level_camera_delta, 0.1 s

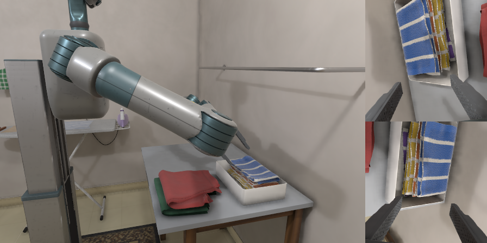R 241 374 911, 61 78 15, 76 -63 18, 91. L 198 373 1089, 61 78 15, -75 63 -18, 91. Base. Camera 1392, 0 24 97, 100 0 0

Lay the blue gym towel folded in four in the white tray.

R479475494499500500512 L477475500500500500512 B500500500
